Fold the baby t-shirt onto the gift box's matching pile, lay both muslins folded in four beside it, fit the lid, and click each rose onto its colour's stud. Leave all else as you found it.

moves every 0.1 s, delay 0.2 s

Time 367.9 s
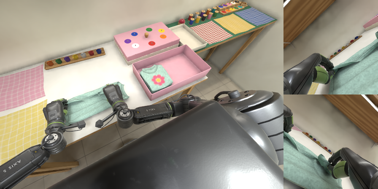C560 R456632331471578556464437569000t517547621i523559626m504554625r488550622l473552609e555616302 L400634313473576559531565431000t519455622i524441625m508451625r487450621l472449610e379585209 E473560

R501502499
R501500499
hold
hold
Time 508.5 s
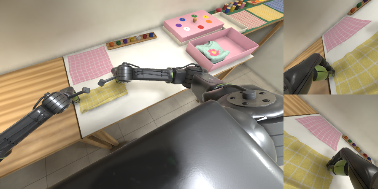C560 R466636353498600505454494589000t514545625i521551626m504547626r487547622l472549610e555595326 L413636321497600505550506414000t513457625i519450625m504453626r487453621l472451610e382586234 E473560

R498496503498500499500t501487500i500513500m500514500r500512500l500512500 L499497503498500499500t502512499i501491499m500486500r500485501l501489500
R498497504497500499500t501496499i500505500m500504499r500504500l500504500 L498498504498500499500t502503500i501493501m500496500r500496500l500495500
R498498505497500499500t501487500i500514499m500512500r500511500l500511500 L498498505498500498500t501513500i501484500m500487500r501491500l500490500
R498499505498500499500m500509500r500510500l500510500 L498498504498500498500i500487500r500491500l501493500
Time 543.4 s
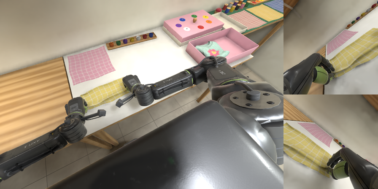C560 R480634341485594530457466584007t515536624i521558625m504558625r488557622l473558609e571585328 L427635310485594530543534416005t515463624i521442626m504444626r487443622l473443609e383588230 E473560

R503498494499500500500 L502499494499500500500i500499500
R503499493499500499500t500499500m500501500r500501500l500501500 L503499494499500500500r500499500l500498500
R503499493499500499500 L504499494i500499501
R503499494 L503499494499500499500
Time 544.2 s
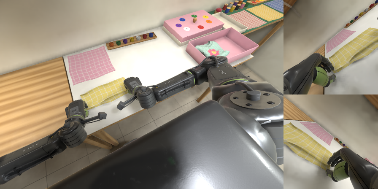C560 R482634337486595528456469584014t515532624i521562625m504562625r487561622l472563609e572585328 L429634306486595528544531415014t515468624i521438626m504439625r487439622l473437610e382589228 E473560

R501496499499499500500r500501500l500501500 L500495499499502500500m500499500r500499500l500499500
R502492498498497499500t500498500i500501500m500501500r500502500l500502500 L500491498498503500500t500502500i500499500m500498500r500498500l500498500
R503487498497496498500 L499487498497504499500
R503484498496495497500t500497500i500503500m500503500r500502500l500502500 L499485498496506498500t500503500i500498500m500498500r500498500l500498500e491483499
R502483499495493497500i500502500 L499483499495508498500r500498500
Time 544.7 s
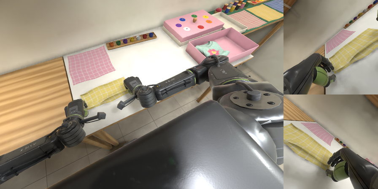C560 R483633336486595526454470584015t515532624i521562625m504562625r487562622l472564610e573584328 L429633306487596526542529414015t515468624i521438626m504438625r487438622l473436610e382587228 E473560

R502484499495491497500i500502500r500502500l500502500 L499483499494509498500i500498500m500498500l500498500
R501485499496489497500 L499484500495511499500
R500487499497487498500m500501500 L499487502497513499500t500501500r500499500
R500489500498486498500 L499490504497513500500
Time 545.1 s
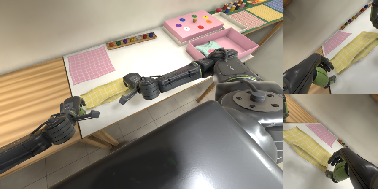C560 R484627336488598518445478580020t515529624i521564625m504565625r487565622l472567610e576577330 L429627305492598520533522408020t515471624i521436626m504436626r487435622l473433610e378580227 E473560

R499490500499486498500t500499500i500501500r500501500l500501500 L499490507497514500500i500499500m500499500l500499500
R498491500499486498500 L499491509497514500500
R498492500498486498500t500499500m500501500 L498491511497514499500t500501500r500499500
R498492500498486498500 L498492512497514499500
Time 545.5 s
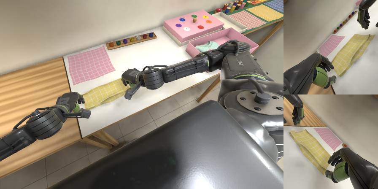C560 R483622335488598513429483568021t515529624i521565625m504565625r487566622l472568610e581570331 L428622307496598517514517402022t515472624i521435626m504435626r487434622l473432610e374573225 E473560

R498493500499486498500t500499500i500501500r500501500l500501500 L498492514498514500500t500501500l500499500e496483506
R497494500499486498500 L499494514498513500500
R496494500498486498500t500499500m500501500 L499494515498513500500t500501500i500499499m500499499r500499500
R496495501498487498500 L499495515497514500500
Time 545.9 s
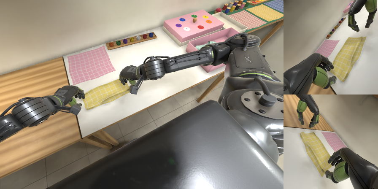C560 R482619335489599508416487552023t515528624i521566625m504566625r487567622l473568609e583564331 L428619313499599513493513401023t515472624i521434626m504434626r487433622l472432610e373567227 E473560

R496496500499487498500t500499500i500501500r500501500l500501500 L499495515497514500500t500501500m500499500l500499500
R496497499499486498500e494487505 L500497514497514500500i500499500
R495498499499486498500 L500498513498514500500
R494498499501487498500 L501498514498514500500
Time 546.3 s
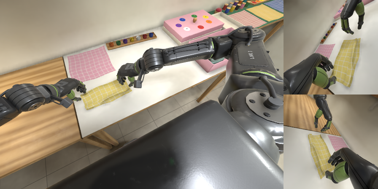C560 R480617335492600504406491534025t515527624i521567625m504567625r487567622l473569609e582560333 L427617319501600509473509404025t515473624i521433625m504433625r487433622l472431610e373561232 E473560

R493499498502487499500 L502499514498514500500m500499500r500499500
R492500497502486499500 L504500515498514500500
R490500496503486499500 L505500516498514500500
R488501495503486499500 L505501517498514500500
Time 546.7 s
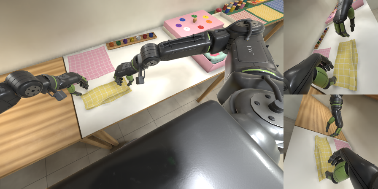C560 R478617335494600502401494514026t514527624i521567625m504567625r487568622l473570609e579556335 L428617325502600504453505412026t515473624i521433625m504433625r487432622l472430610e374559239 E473560

R487502495503486499500t501499500m500501500l500501500 L506501517498514500500t500501500i500499500l500499500
R486502494503486499500 L508502516498514500500
R485503494503487499500 L509502516499514500500
R484503494503487499500 L510503516499514500500
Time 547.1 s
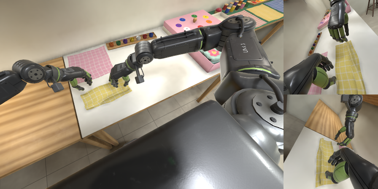C560 R472618333495600505400495492026t515526624i521567625m504567625r487568622l473570609e573555337 L430618333503600500436502423026t515474624i521433625m504432625r487432622l472430610e378560248 E473560

R484504493503486499500i500501500r500501500 L511503515498514500500
R484504493503487499500 L512504513498513500500
R484506493502489499500 L513505511498512500500e519503522
R484508492502491499500 L513508510499509500500
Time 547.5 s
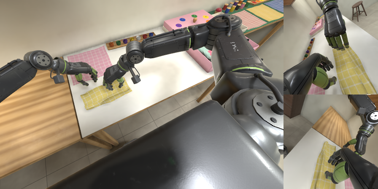C560 R465620331495600508404497472027t515526624i521568625m504568625r487568622l473571609e564555340 L434620340503600497421500438027t515474624i521432625m504432625r487432622l472430610e386563258 E473560

R485511492502493500500 L512510509500507500500
R487512493502496501500 L511512507500505499500
R489511495502497501500 L510512505500503499500
R491509495502497500500 L509510503500502500500
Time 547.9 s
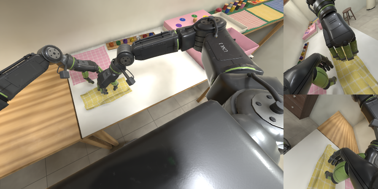C560 R459623328495599510409500459028t515526624i521568625m504568625r487569622l473571609e554558341 L439623344502600495414499449027t515474624i521432625m504432625r487432622l472429610e393565267 E473560

R494506496 L506506502500502500500
R497503497 L503503500
hold
L500499499
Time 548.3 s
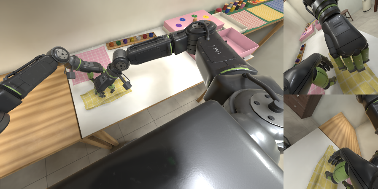C560 R454628326494599512411500455028t515526624i521568625m504568625r487569622l473571609e550560341 L443628346503600494411500454027t515474624i521432625m504432625r487432622l472429610e398568270 E473560

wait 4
R499499499
hold
hold
hold
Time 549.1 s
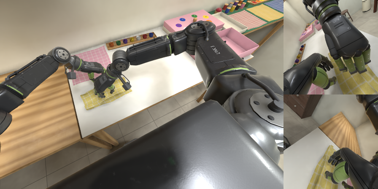C560 R454628326494599512411500455028t515526624i521568625m504568625r487569622l473571609e549561341 L444628347503600494411500454027t515474624i521432625m504432625r487432622l472429610e398568270 E473560

R501501499500499500500 L500501498
R500503499 L500504498
R500506499e498501500 L500506498
R500507499 L500507499
R500507499 L501508498
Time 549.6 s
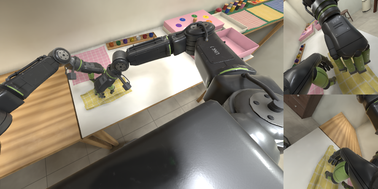C560 R454629327494599512411500454028t515526624i521568625m504568625r487569622l473571609e549561341 L444629346503600494411500454027t515474624i521432625m504432625r487432622l472429610e398569270 E473560

R500508499 L501508498
R500508500 L501508498
R500508500 L501507498
R501507499 L501506498
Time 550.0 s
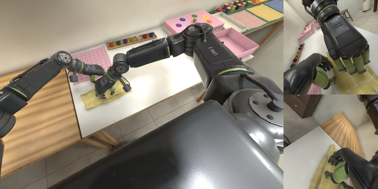C560 R454633326494599512411500454028t515526624i521568625m504568625r487569622l473571609e548562341 L444633346503600494411500454027t515474624i521432625m504432625r487432622l472429610e399571270 E473560

R501505499 L500505498
R500502499501500501500
R500500499t500499500
hold
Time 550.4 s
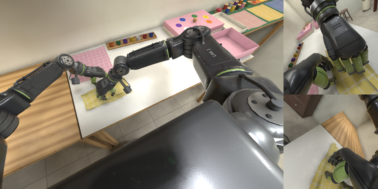C560 R454636327494599512411500454027t515526624i521568625m504568625r487569622l473571609e548564340 L444636346503600494411500454027t515474624i521432625m504432625r487432622l472429610e400573269 E473560

Li500499501
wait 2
R500501499 L501501499
R500502500 L500502499
L500502499
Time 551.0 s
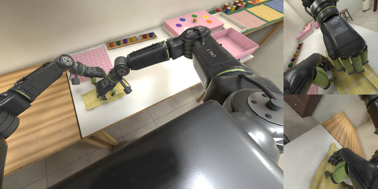C560 R454636327493599513411500454027t515526624i521568625m504568625r487569622l473571609e548565340 L444636346503600494411500454027t515474624i521432626m504432625r487432622l472429610e399573270 E473560

R501502500t499498501 L500501499
Ri500502501 L501502499
R501503500
L500502499i500498500
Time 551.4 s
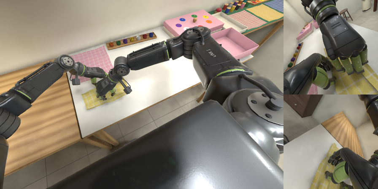C560 R453636327493599513411499454027t515526624i521567625m504568625r487569622l473571609e548565340 L444637346503600494411500454027t515474624i521432626m504432625r487432622l472429610e400573270 E473560

Rt500498500 L500503499t501501501m500499501
hold
Ri500503500
Li500498500m500498500
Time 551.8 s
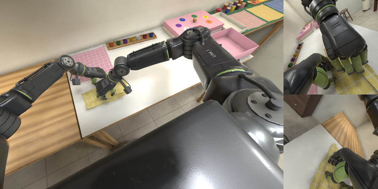C560 R453636327493599513411499454027t515526624i521567625m504568625r487569622l473571609e548565341 L444637346503600494411500454027t515474624i521432625m504433625r487432622l472429610e400574270 E473560

R501503500500500499500t500498500 Lt501502500
Ri500503501
hold
Rt501497501
Li499498501m501499501
Ri501504501
L500503498499500502500
L500504498498501503500i500498500
Lm500499501
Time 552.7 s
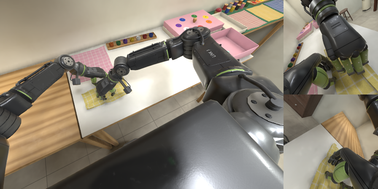C560 R453636327493599512411499454027t515525624i521567625m504568625r487569622l473571609e548565341 L444637346503600494411500454028t515475624i521432625m504432625r487432622l472429610e400573270 E473560

L499503498499500501500t500501500m499498501
R501504499i500504501 L499503498
hold
R501503499i500505501
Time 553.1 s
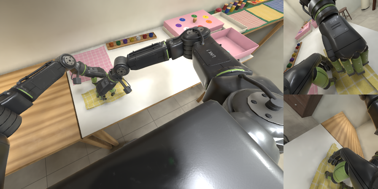C560 R453636327493599513411499454027t515526625i521568625m504568625r487569622l473571609e548565341 L444637346501600493411498455028t516475624i521432625m504432625r487432622l472429610e400573271 E473560

Rt500497500 L499504499t499500500i501498501
Lm500498502
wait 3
Lm499497501
hold
Rt500499500i500503501m500499500r500498500l500499500 Lt500499500i499500500m499499501r500502500l500501500
Rt500504500i500496500m500495500r500494500l500495500 Lt500495500i500505500m500504501r500506500l500505500
Ri500495500 L499503498m500505500
R501504500t500504500i500495500m500495500r500494500l500494500 Lt500495500i500506500m500505500r500506500l500506500
Rt500504500i500495500m500495500r500494500l500494500 L498504497t500496500i500506500m500505500r500506500l500506500
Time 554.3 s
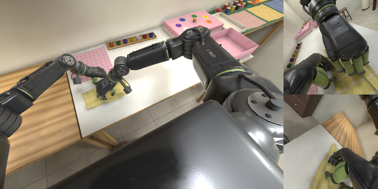C560 R453636327493599512411499454026t515525624i521567625m504567625r487567622l473569609e548565341 L444637347501600493411498455025t515474624i521433626m504433625r487434622l472431610e401573271 E473560

Rt500504500i500495500m500495500r500494500l500494500 Lt500496500i500506500m500505500r500506500l500506500
Rt500504500i500495500m500495500r500494500l500494500 Lt500496500i500506500m500505500r500506500l500506500
Rt500505500i500495500m500495500r500494500l500494500 Lt500495500i500506500m500505500r500506500l500506500
R501503499t501505500i500495500m500495500r500494499l500494500 Lt500495500i500506500m500505500r500506500l500506500
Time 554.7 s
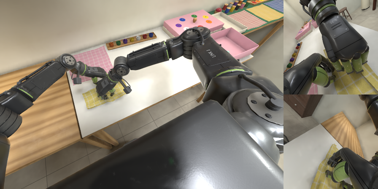C560 R453636327493599512411499454015t515530624i521561625m504560625r487559622l472561610e548565341 L444637346501600493411498455012t515468624i521441626m504440625r487442622l472439610e401573271 E473560

Rt501505500i500495500m500495500r500494499l500494500 Lt500494500i500506500m500505500r500506499l501506500
R501504499t501506500i500495500m500495500r500494500l500494500 Lt500493499i500507498m500505500r500506499l501506499
Rt500506500i500494500m500495500 Lt500492499i500502499m500505500
R502504500t501507500i501494499m500494500 Lt500497499m500505500
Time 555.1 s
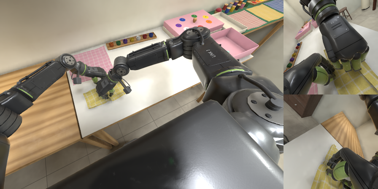C560 R453636327493599512411499454004t515535625i521555626m504554625r487551621l472553610e547565341 L444637346501600493411498455003t515464625i521447626m504447625r487450622l472447610e401573271 E473560

Rt501505499i500496499m501498499 Lt500493498i499504499m501500500l500501500
R502504500t502513497i500493498m501495498 L500503499t501486496i499509498m501501499
Rt503519494i499489496m501493497 Lt502480493i498512496m501502498
R502503499t503523491i498487495m501492496 Lt502480492m500503498
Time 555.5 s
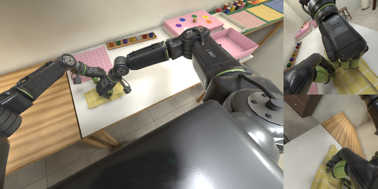C560 R453636328493599513411499454000t514536626i521552626m503551627r487547622l472549610e548565341 L444637346501600493411497455000t515462625i522448626m504452625r487453621l473451609e401573271 E473560

Ri498487495 Lt502479492i499512495m500503498
R502504499 Lm500502499
hold
Rt503523492m500491496 L500503498
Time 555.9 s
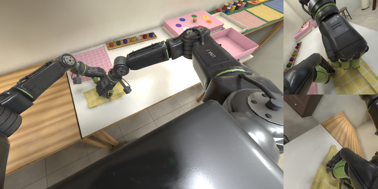C560 R453636327493599513411500454000t513537625i521551626m504551627r487547622l472549610e548565341 L444637346500600492411497455000t515461625i521449626m504453623r487453621l473451609e401573271 E473560

hold
hold
hold
R502500499 L500500498
R502497499 L500496498
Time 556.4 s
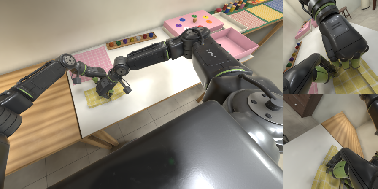C560 R453636327493599513411499454000t514536626i521551626m504551627r487547622l472549610e548565341 L444637346500600493411497455000t515459624i523449626m504453624r487453621l473451609e401573271 E473560

R502492500 L500490499
R501487499 L500485499
R501484498 L500483499
R500484498 L500483499
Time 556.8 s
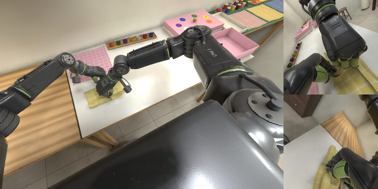C560 R454634327493599513411500454000t514537625i521550626m504551627r487547622l472549610e548564340 L444635346500600492411497455000t514458624i523449626m504453624r487453621l473451609e400572270 E473560

R500484499 L500484499500500499500
R500485499499500499500 L500485499
R501486499 L500484499
R501486499 L501484499
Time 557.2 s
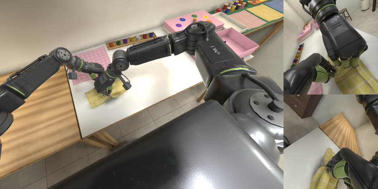C560 R454628327493599512411500454000t514537626i521550626m504551627r487547622l472549610e549561341 L444628346501600492411497455000t514458624i523449626m504453624r487453621l473451609e398569270 E473560

R500488499 L500487499
R500490499 L500490499
L500494499
Rt504524492
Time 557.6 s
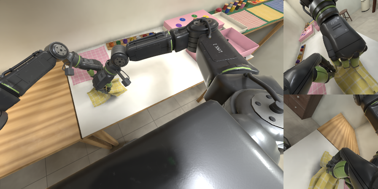C560 R454623327494599512411500454000t513536626i521549625m504551627r487547622l472549610e550558341 L444623346501600492411498455000t514458624i523449626m504453624r487453621l473451609e397566270 E473560

hold
L501499499501499500500
hold
Rt503523491m501490495 L500499498500500500500
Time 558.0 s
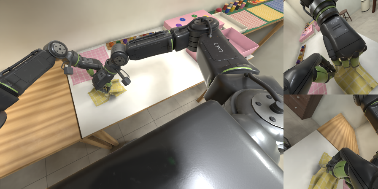C560 R454622327494599512411500454000t513537626i521549625m504551627r487547622l472549610e550558341 L444622346501600493411498455000t514458624i523449626m504453624r487453621l473451609e397566270 E473560

hold
hold
hold
R500496499 L500496499
R500492499 L500493500
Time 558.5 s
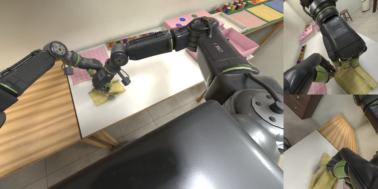C560 R454622327494599512411500454000t514539625i521550625m504550627r487547622l472549610e550558341 L444622346501600493411498454000t514458624i523449626m504452624r487453621l473451609e397566270 E473560

R499488499 L500488500e500492503
R499485500e499490501 L500485500e499490502
R499482500 L500482500
R500480500501501500500 L500481500
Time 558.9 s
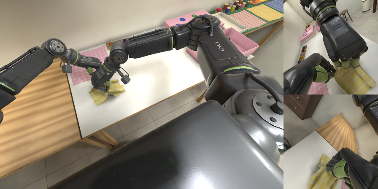C560 R454618327494599512411500454000t514539625i521550625m504550627r487547622l472549610e550556341 L444618346501600493411498454000t514458624i523449626m504452624r487453621l473451609e396564270 E473560

R500480499 L500479500
R499480499 L500479500
R500480499 L500480499
R500480498 L500480499
